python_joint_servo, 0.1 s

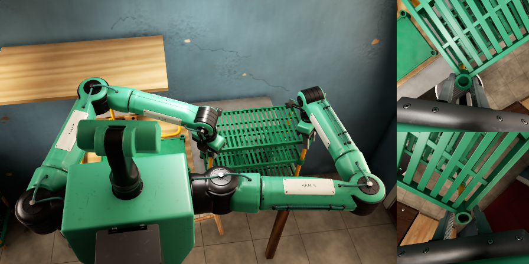R joints 85 103 -80 111 86 -103 -38, 340 -642 271, -13 -14 -98, 71 -70 0, 37. L joints 101 -18 -91 95 -89 81 -111, 339 -266 271, 12 -11 -99, -70 -71 -1, 28. Torso joints 678. Base. Camera -507 -114 1363, 66 -9 -75, -13 -99 0
right.servo_j([1.491, 1.801, -1.405, 1.937, 1.497, -1.797, -0.666])
right.gripper.move(0.037)
left.servo_j([1.771, -0.322, -1.596, 1.657, -1.548, 1.419, -1.937])
left.gripper.move(0.028)
torso.move(0.678)
base.move(0.000, 0.000, 0.000)

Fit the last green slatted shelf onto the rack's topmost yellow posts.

right.servo_j([1.493, 1.802, -1.397, 1.943, 1.501, -1.805, -0.662])
right.gripper.move(0.044)
left.servo_j([1.774, -0.324, -1.594, 1.655, -1.542, 1.426, -1.945])
left.gripper.move(0.044)
